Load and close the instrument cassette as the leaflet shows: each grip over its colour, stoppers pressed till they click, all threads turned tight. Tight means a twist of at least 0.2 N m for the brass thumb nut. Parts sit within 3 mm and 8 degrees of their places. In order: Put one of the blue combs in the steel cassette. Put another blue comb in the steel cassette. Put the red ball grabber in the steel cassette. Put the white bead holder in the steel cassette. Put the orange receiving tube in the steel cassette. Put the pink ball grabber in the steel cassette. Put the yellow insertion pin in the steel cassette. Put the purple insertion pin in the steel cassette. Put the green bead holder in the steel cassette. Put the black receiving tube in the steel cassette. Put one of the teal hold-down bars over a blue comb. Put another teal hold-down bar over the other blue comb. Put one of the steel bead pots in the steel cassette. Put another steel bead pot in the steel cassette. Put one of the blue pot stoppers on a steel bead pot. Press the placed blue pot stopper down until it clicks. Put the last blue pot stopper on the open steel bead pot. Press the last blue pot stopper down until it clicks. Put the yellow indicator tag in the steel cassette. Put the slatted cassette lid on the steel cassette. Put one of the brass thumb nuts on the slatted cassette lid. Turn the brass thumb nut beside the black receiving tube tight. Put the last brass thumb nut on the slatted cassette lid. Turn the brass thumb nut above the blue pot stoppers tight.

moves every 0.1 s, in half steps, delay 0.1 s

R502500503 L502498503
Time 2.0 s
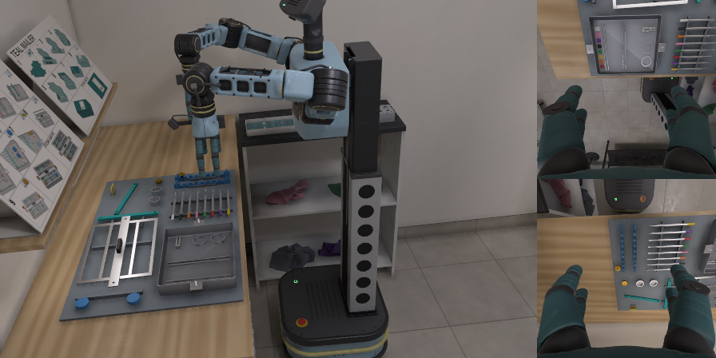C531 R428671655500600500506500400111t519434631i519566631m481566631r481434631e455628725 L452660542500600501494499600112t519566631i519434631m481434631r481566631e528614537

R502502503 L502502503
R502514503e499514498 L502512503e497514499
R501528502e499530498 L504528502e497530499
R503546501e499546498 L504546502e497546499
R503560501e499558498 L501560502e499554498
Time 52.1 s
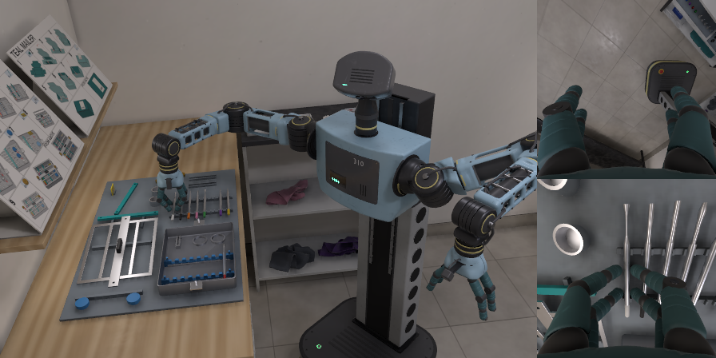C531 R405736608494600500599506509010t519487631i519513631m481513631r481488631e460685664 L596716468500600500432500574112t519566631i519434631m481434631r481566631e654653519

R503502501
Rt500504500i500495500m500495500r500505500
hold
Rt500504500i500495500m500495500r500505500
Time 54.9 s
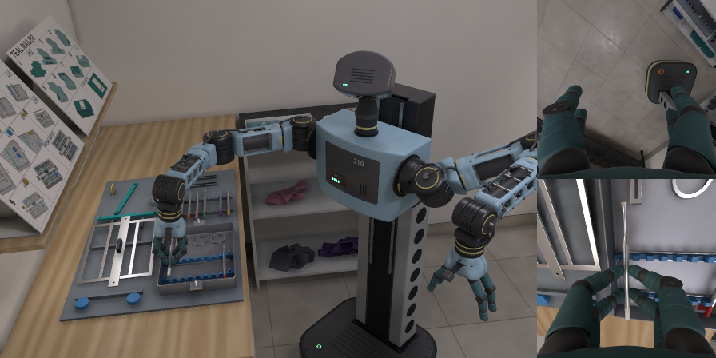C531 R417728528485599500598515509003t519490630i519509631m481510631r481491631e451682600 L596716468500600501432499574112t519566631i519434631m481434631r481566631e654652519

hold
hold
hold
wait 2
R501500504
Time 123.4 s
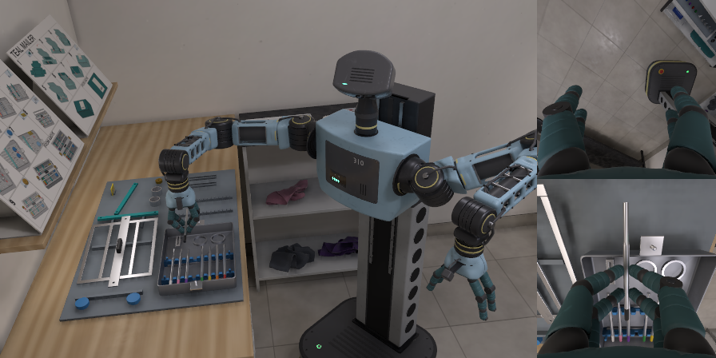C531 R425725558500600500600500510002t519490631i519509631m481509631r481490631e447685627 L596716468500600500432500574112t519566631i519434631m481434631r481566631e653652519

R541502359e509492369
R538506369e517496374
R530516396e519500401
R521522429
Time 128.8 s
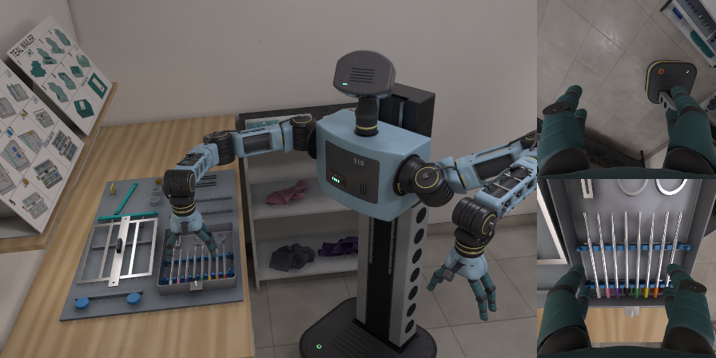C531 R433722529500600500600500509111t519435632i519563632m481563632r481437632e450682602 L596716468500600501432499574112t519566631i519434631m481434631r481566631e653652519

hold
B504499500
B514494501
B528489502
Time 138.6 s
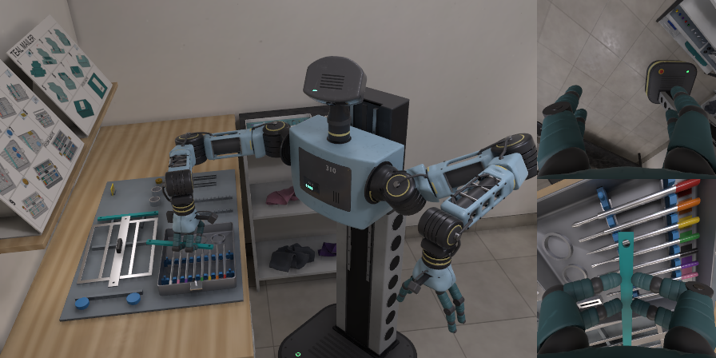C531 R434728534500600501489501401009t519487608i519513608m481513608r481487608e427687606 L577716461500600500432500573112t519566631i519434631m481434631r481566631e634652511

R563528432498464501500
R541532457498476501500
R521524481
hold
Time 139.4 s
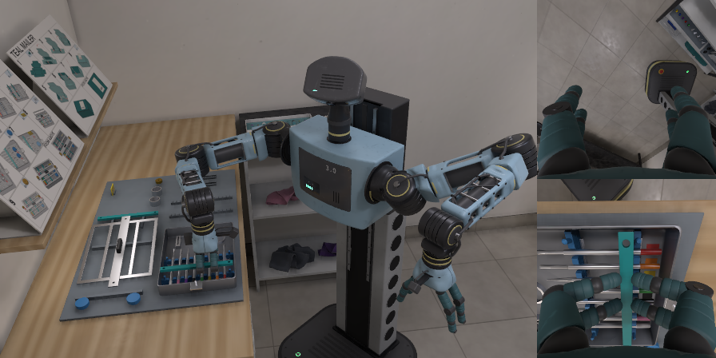C531 R444733523499600500510500400009t519487608i519513608m481513608r481487608e429690597 L577716460500600501432499573112t519566631i519434631m481434631r481566631e634652512

R501502484
R502506482
R501508484
R502510492
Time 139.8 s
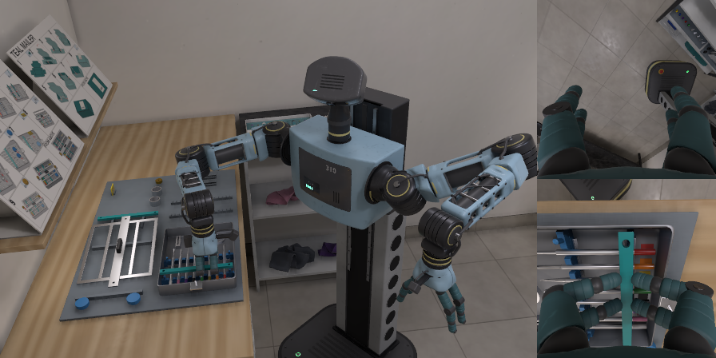C531 R444734520500600500509500400009t519487608i519513608m481513608r481487608e430690594 L577716460500600501432499573112t519566631i519434631m481434631r481566631e634652512

R501512497
R501516502
R499518503
hold
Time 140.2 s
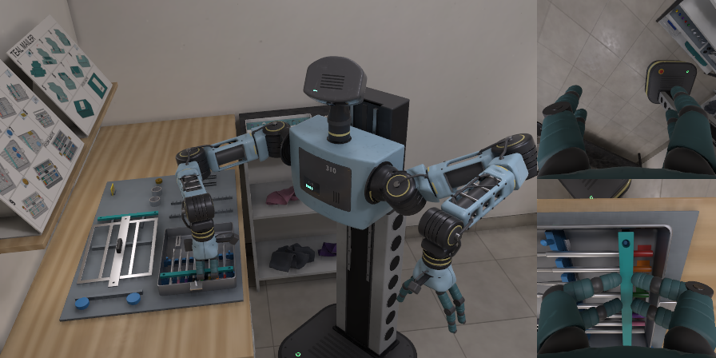C531 R444737519500600500509500400009t519487608i519513608m481513608r481487608e430691594 L577716460500600501432499573112t519566631i519434631m481434631r481566631e634652512

hold
R501502502
hold
hold
hold
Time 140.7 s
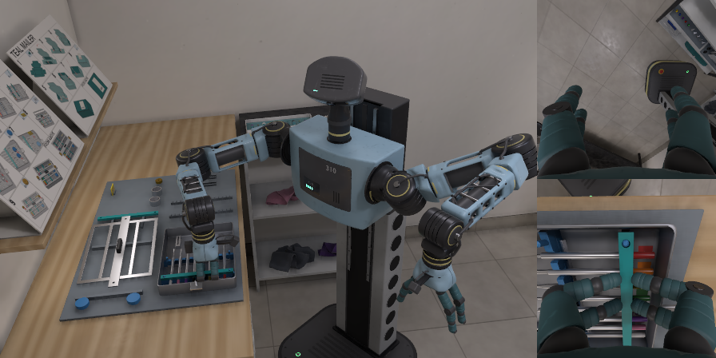C531 R444738519500600500509500400009t519487608i519513608m481513608r481487608e430692594 L577716460500600501432499573112t519566631i519434631m481434631r481566631e634652512

Rt500502499i500497499m500498500r500503499
Rt500500501i500501500m500501500r500501500
Rt500498500i500502500m500502500r500498500
Rt500496499i500503499m500503499r500496499
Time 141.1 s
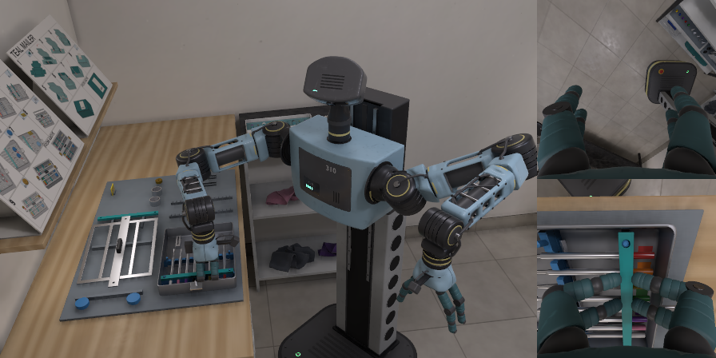C531 R444738519500600500509500400010t519487609i519513609m481514609r481487609e430692594 L577716460500600501432499573112t519566631i519434631m481434631r481566631e634652511

Rt500497499
Rt500498500i500502500
Rt500499501m500501501r500499501
Rt500499501i500501501m500501501r500499501
R499492503
R499480503
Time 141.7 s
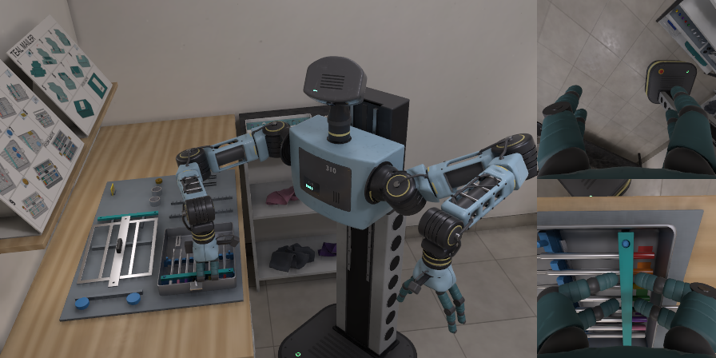C531 R444738519500600500509500400017t519483609i519517608m481517608r481483609e430692594 L577716460500600501432499573112t519566631i519434631m481434631r481566631e634652512

R492460510500506500500
R480440521500520500500
R457436540500544500500e488470535
R431448562500570500500e483476560
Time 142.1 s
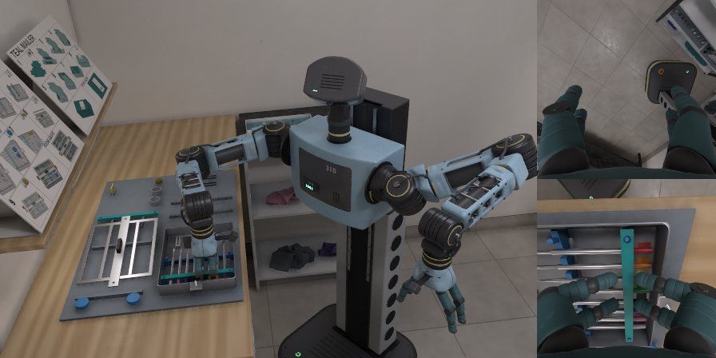C531 R443731521500600500504500400018t519483609i519517609m481517609r481483609e429689596 L577716460500600501432499573112t519566631i519434631m481434631r481566631e634652512

R409468580500590500500t500497500i500503500m500503500r500498500e482484576
R399488590502600499500e484494586
R395500595502604499500t500498500e490500590
R394506596500606500500r500499500e494502587
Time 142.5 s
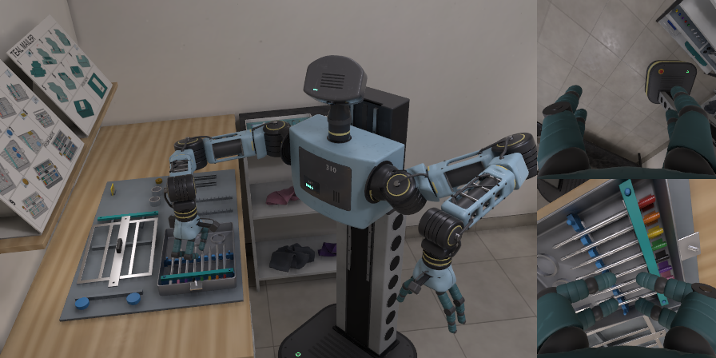C531 R431727531500600500464500407021t519481609i519519609m481519609r481482609e427687606 L577716461500600501432499573112t519566631i519434631m481434631r481566631e634652511

R394510596500608500500e499500586
R394512596500608500500
R395510595501608502500
R395510595501606502500
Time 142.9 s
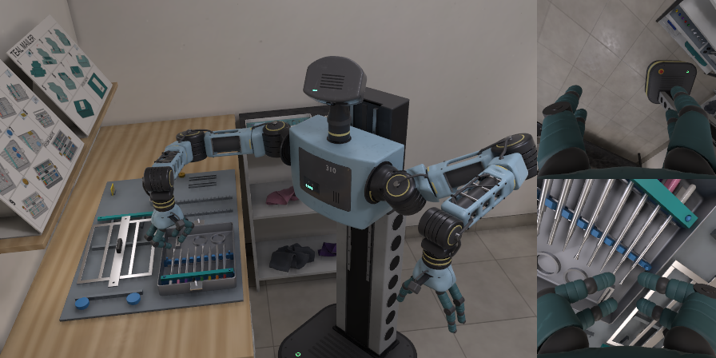C531 R412728547501600500414501449023t519480609i519520609m481520609r481481609e426687623 L577716461500600501432499573112t519566631i519434631m481434631r481566631e634652512

R395510595501606502500
R395510595501606502500
R395510595501606502500
R395510595501608502500
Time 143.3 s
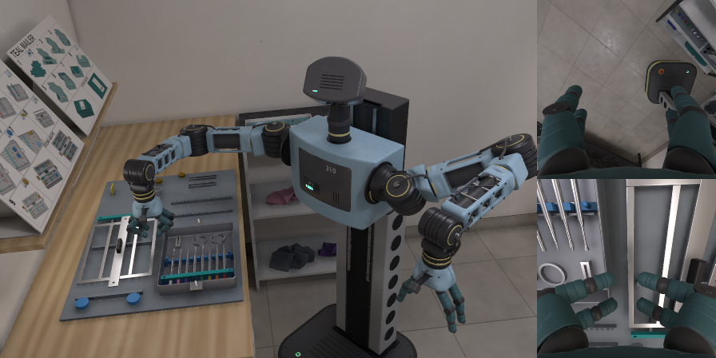C531 R395730562501600500400501506023t519480609i519520609m481520609r481481609e428687631 L577716461500600501432499573112t519566631i519434631m481434631r481566631e634652512

R394510593501608502500
R394510593501608502500e501492509
R394510593501606502500
R395510595501606502500
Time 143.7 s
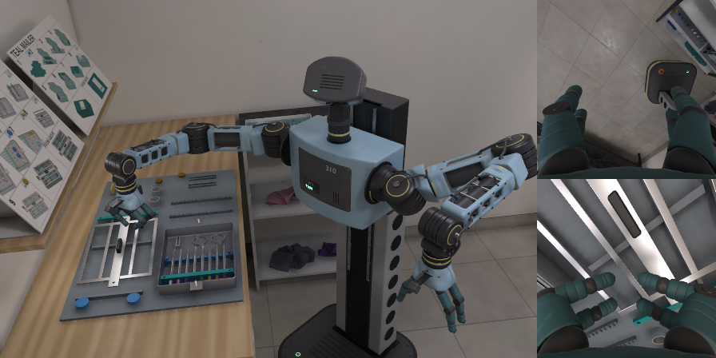C531 R380731575501600500416501555023t519480609i519520609m481520609r481481609e428687633 L577716461500600500432499573112t519566631i519434631m481434631r481566631e634652511

R399510592501604502500
R401512588501600502500
R416512575501586502500
R437512556502566503500
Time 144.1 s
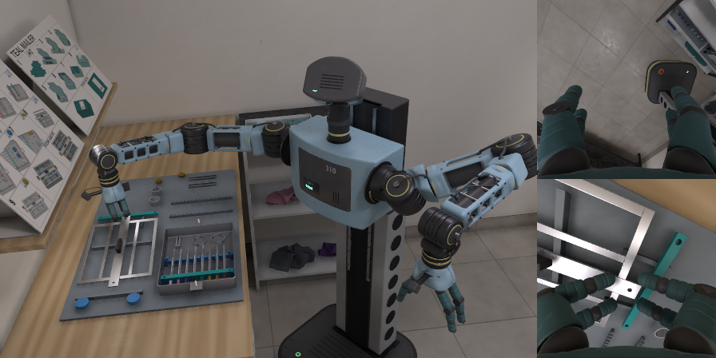C531 R361734591502600499466501594023t519480609i519520609m481520609r481481609e427686627 L577716461500600500432500573112t519566631i519434631m481434631r481566631e634652512

R461508535502542503500
R481504518502522503500
hold
hold
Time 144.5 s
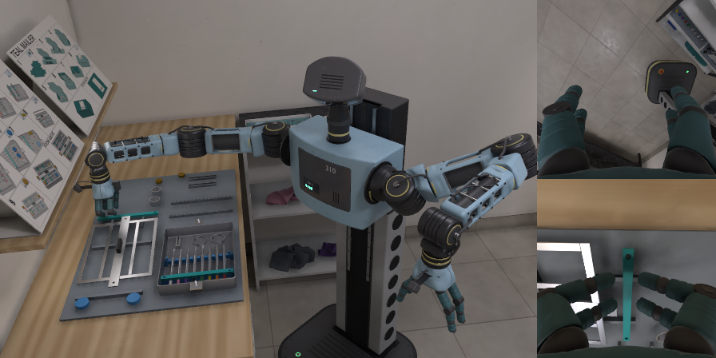C531 R355735597501600500489501599023t519480609i519520609m481520609r481481609e426686622 L577716461500600500432500573112t519566631i519434631m481434631r481566631e634652512

R500500500
hold
hold
R503506501498500501500
R502514503
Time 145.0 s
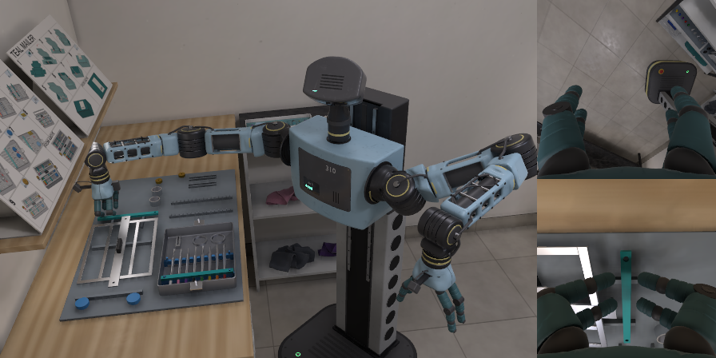C531 R354735597500600500491500600023t519480609i519520609m481520609r481481609e426686622 L577716461500600500432500573112t519566631i519434631m481434631r481566631e634652512

R502522503
R502526503
R502526503
R501524502t500505500i500495500m500495500r500505500
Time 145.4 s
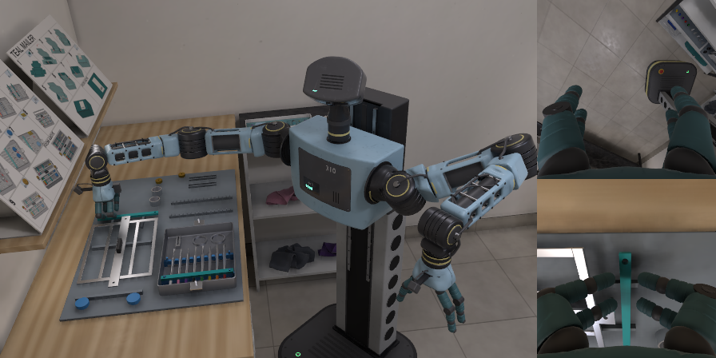C531 R354738598500600499491501600023t519480609i519520609m481520609r481481609e427687623 L577716461500600500432500573112t519566631i519434631m481434631r481566631e634652512

hold
R503508501t500505500r500505500
R503502501t500505500i500495500m500495500r500505500
Rt500505500i500495500m500495500r500505500
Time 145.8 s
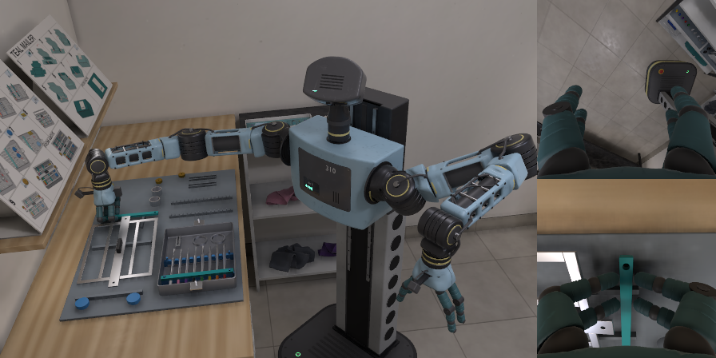C531 R354741598500600499491501600014t519485609i519516609m481516609r481485609e427688623 L577716461500600500432500573112t519566631i519434631m481434631r481566631e634652512

Rt500501500i500500501m500498500r500500501
Rt500501498i500498498m500498498r500502498
Rt500502497i500495496m500496496r500504496
R501498502t500504497i500493495m500494496r500507495
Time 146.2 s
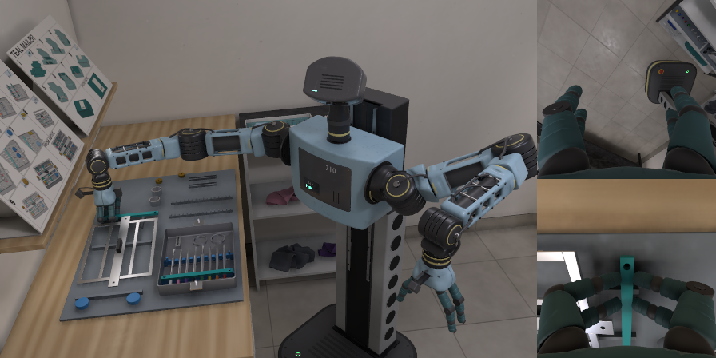C531 R354741598500600499491501600011t519487609i519514609m481514609r481487609e427689623 L577716461500600500432500573112t519566631i519434631m481434631r481566631e634652511

R503484501501500504500i500494496r500506496
R507466500500496510500m500495497
R526442489498480521500
R550426477497458527500
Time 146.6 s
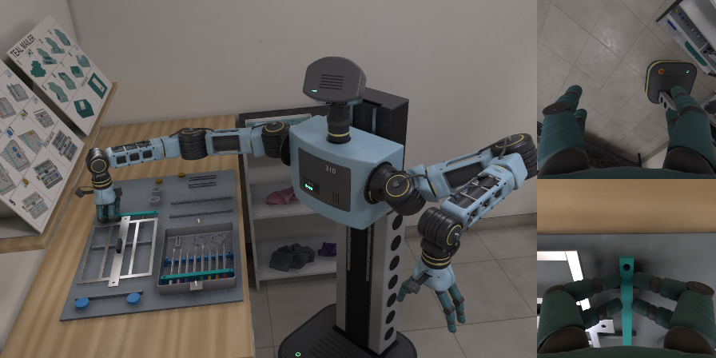C531 R355739597497600500490500599009t519488608i519513608m481513608r481488608e427688629 L577716461500600501432500573112t519566631i519434631m481434631r481566631e634652512

R577434461500432517500e524480591
R596454448504412502500e518484553
R604476440508402487500
R605490437509396482500
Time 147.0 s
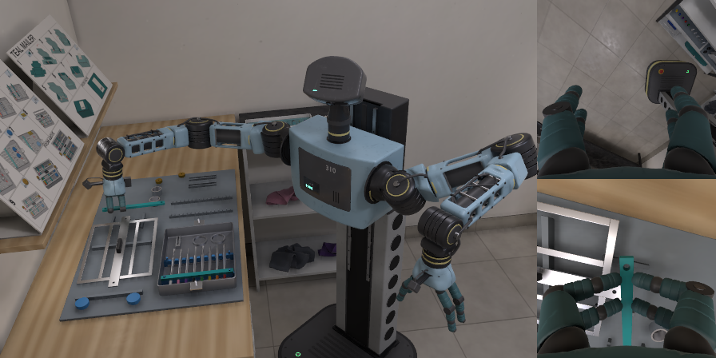C531 R366729591488599497455497589009t519488608i519513608m481513608r481488608e431686640 L577716461500600500432500573112t519566631i519434631m481434631r481566631e634652511

R606496436509394482500
R610496438507394485500
R612496437506392491500
R614496436504392495500
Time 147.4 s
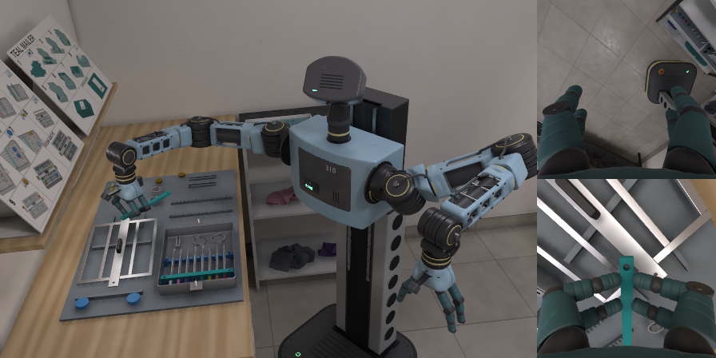C531 R380729582497600499418498557009t519488608i519513608m481513608r481488608e431686641 L577716461500600501432500573112t519566631i519434631m481434631r481566631e634652511

R614496436502392496500
R614496436501392497500
R612496437501392497500e493498483
R612496437501392497500
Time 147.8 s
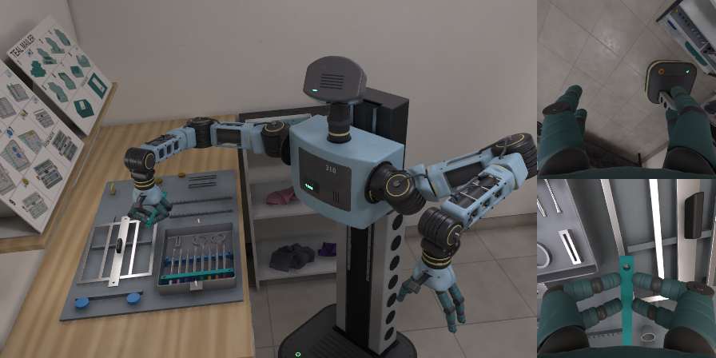C531 R400728571499600500400499494009t519488608i519513608m481513608r481488608e431687640 L577716461500600500432500573112t519566631i519434631m481434631r481566631e634652511

R612496437501392497500
R614496436501392497500
R614498436501392497500
R614498436501392497500
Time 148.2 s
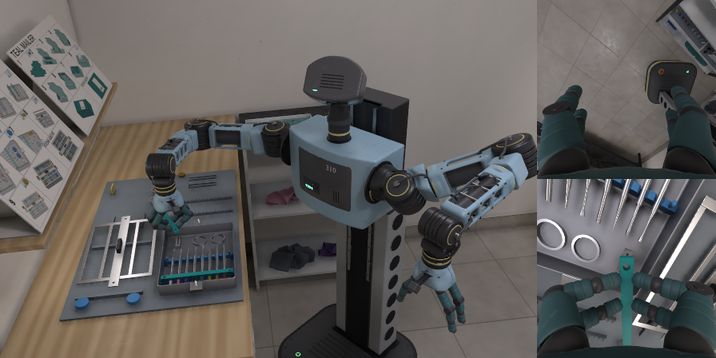C531 R418728561499600500420499440009t519488608i519513608m481513608r481488608e429687634 L577716461500600500432500573112t519566631i519434631m481434631r481566631e634652511

R612498437499392498500
R612500437499392498500e488504430
R609508439499396498500e490504426
R601518442499402498500e494504424
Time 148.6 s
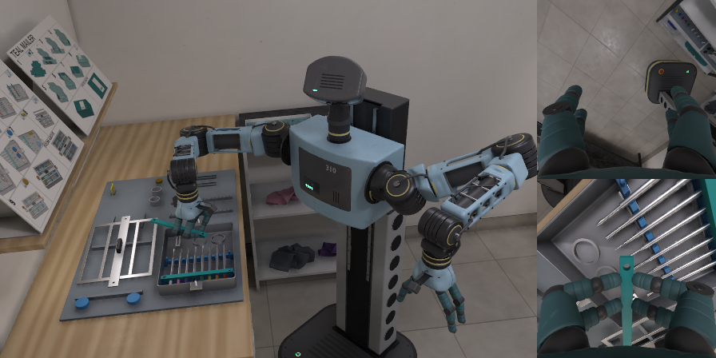C531 R435728550499600500468500405009t519488608i519513608m481513608r481488608e427688623 L577716461500600500432500573112t519566631i519434631m481434631r481566631e634652511

R577530456499426498500
R549534473499452498500
R525526490500476500500
R510516498
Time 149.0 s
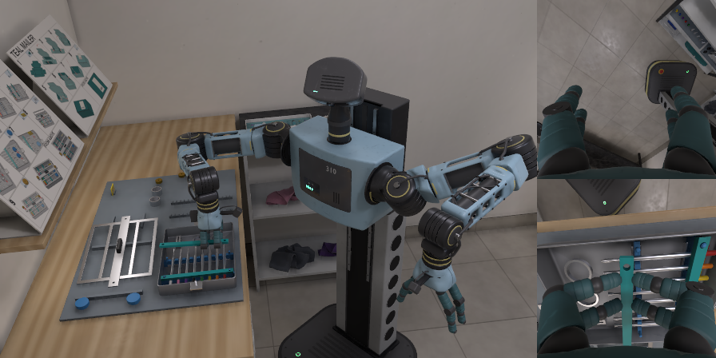C531 R447732543500600500507500400009t519488608i519513608m481513608r481488608e426690616 L577716460500600501432499573112t519566631i519434631m481434631r481566631e634653512

hold
hold
hold
R503500493
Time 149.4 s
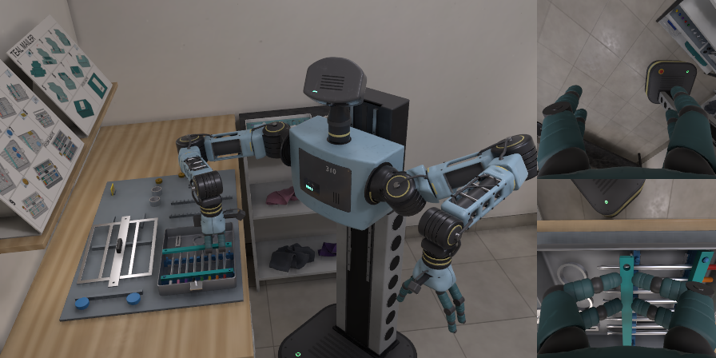C531 R448734543500600500510500400009t519488608i519513608m481513608r481488608e426690615 L577716461500600501432499573112t519566631i519434631m481434631r481566631e634653512

R504502485
R505506482
R504508485
R502510492
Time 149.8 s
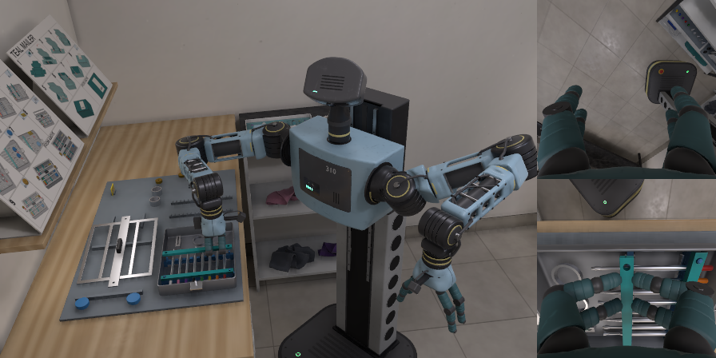C531 R448734540500600500509500400009t519488608i519513608m481513608r481488608e426690612 L577716460500600501432499573112t519566631i519434631m481434631r481566631e634653512

R501512497
R501516502
R501518502
R499516503
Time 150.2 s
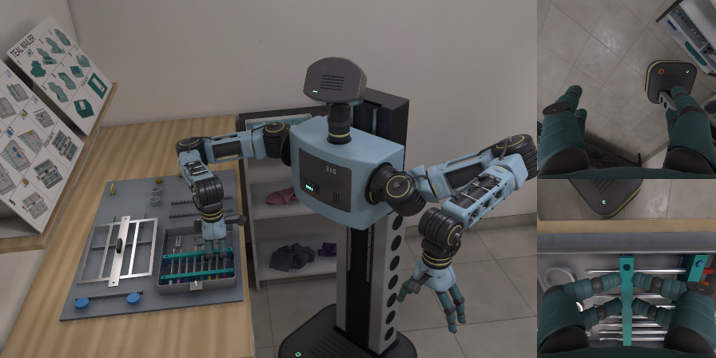C531 R448737539500600500509500400009t519488608i519513608m481513608r481488608e426691612 L577716461500600501432499573112t519566631i519434631m481434631r481566631e634653512

R499508503
hold
hold
Rt500502499i500496498m500496497r500504498
R501500502t500501500i500499499m500499499r500501499
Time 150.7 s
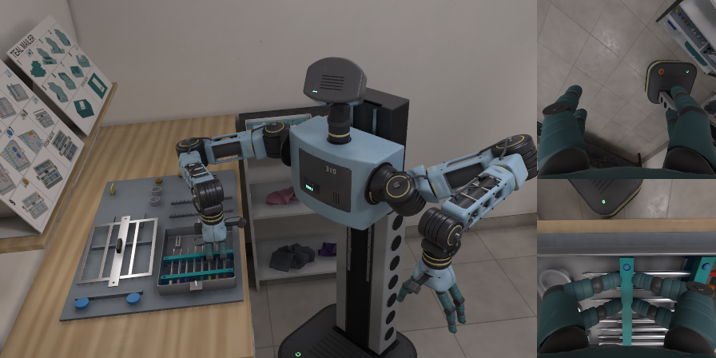C531 R448738540500600500509500400009t519488608i519513608m481513608r481488608e426692612 L577716461500600501432499573112t519566631i519434631m481434631r481566631e634653512

Rt500499500i500501500m500501500r500499500
Rt500497500i500503500m500503500r500497500
Rt500497500i500503500m500503500r500497500
hold
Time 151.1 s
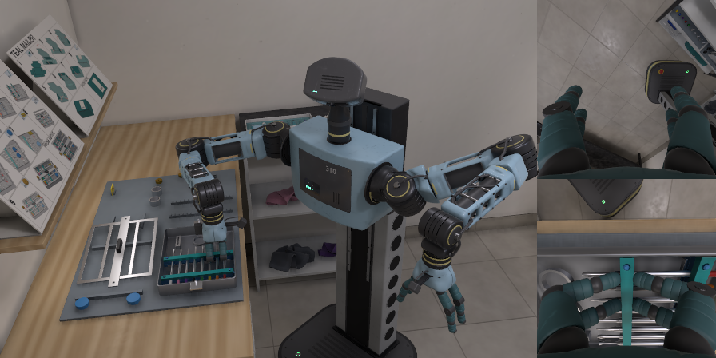C531 R448738540500600500509500400013t519486609i519515609m481515608r481485609e426692612 L577716461500600501432499573112t519566631i519434631m481434631r481566631e634653512

Rt500498500r500498500
hold
R501496502
R501488502t500499500r500499500
R499476503
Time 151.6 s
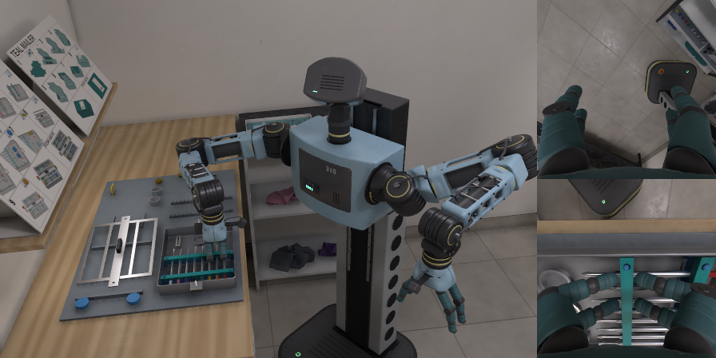C531 R448738539500600500509500400018t519483609i519517609m481517608r481483609e426692612 L577716461500600501432499573112t519566631i519434631m481434631r481566631e634653512

R497454507500502500500
R492436513500504500500
R479428529500512500500
R469430543500520500500
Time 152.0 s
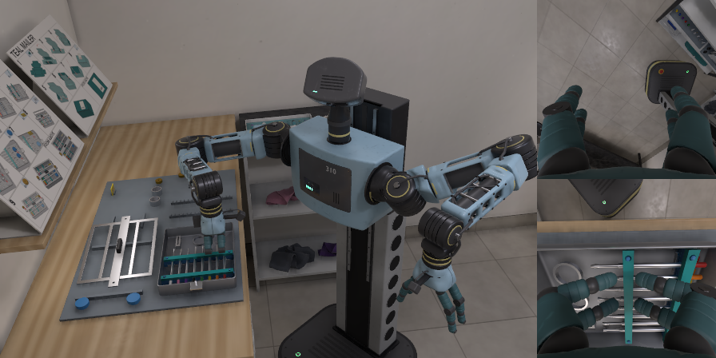C531 R447729541500600500507500400018t519482609i519517609m481517608r481483609e426689613 L577716460500600501432499573112t519566631i519434631m481434631r481566631e634653512

R469446546500520500500
R473462538500516500500
R483480524
R492490513
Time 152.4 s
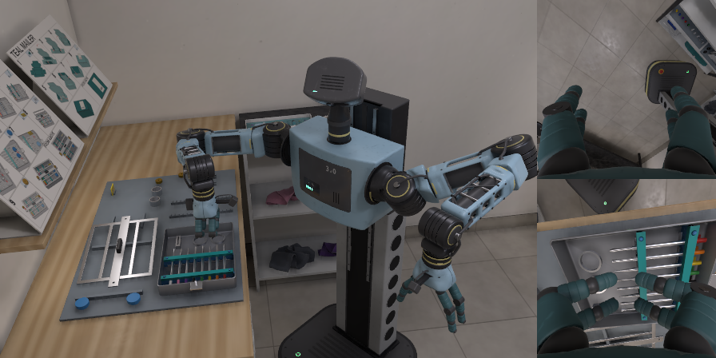C531 R443722547500600500498500400018t519482609i519517609m481517608r481483609e426686619 L577716461500600501432499573112t519566631i519434631m481434631r481566631e634653512

R498496504502502499500
hold
hold
hold
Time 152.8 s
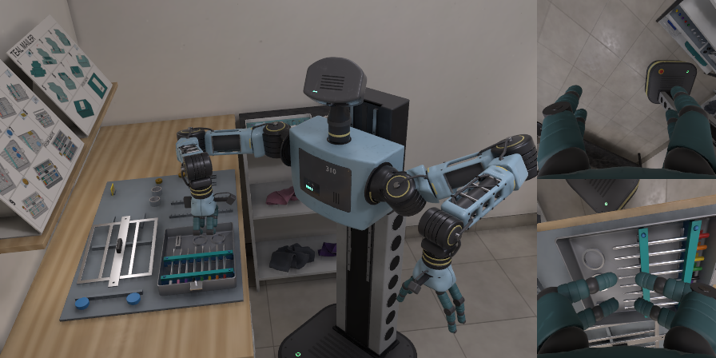C531 R442722547500600500497500400018t519482609i519517609m481517608r481483609e426686619 L577716461500600501432499573112t519566631i519434631m481434631r481566631e634653511

Rt500498503i500502503m500502503r500498503
Rt500488514i500512514m500512514r500488514
Rt500473521i500530522m500530522r500471522
Rt500462518i500541519m500541519r500459519
Rt500465508i500536510m500536510r500464510
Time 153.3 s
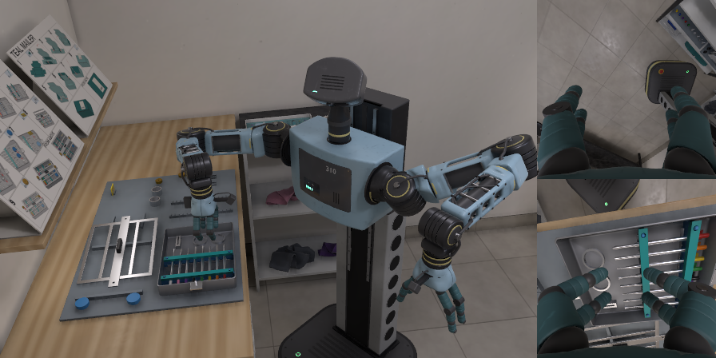C531 R442722547500600500497500400055t519463627i519535626m481535626r481465626e426686619 L577716461500600501432499573112t519566631i519434631m481434631r481566631e634653512

Ri500524502m500524502r500476502
Rt500490499r500489499
hold
hold
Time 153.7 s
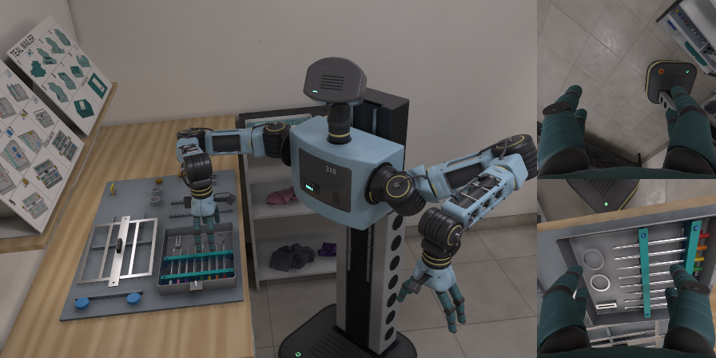C531 R442722547500600500497500400111t519434631i519566631m481566631r481435631e426686619 L577716461500600501432499573112t519566631i519434631m481434631r481566631e634653512

R495496511498504501500t500513501i500488500m500488500r500511500
R490494517498506501500t500513500m500488500
R481492528500512500500t500511499m500489499r500510499
R473494538500516500500t500510499i500490499m500490499r500509499
R464496550500522500500t500512500i500490500m500489500r500510500
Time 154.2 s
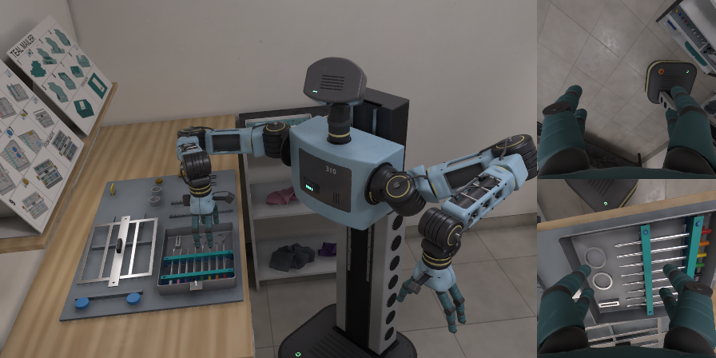C531 R440721550500600500493500400090t519447631i519554632m481554631r481446631e427686623 L577716461500600501432499573112t519566631i519434631m481434631r481566631e634653512

R458500559500526500500t500513500i500489500m500488500r500511500
R451502566500530500500t500513500i500489500m500488500r500512500
R449506570500532500500t500512500i500489500m500488500r500511500e520492574
R446508574500534500500t500512500i500489500m500488500r500511500
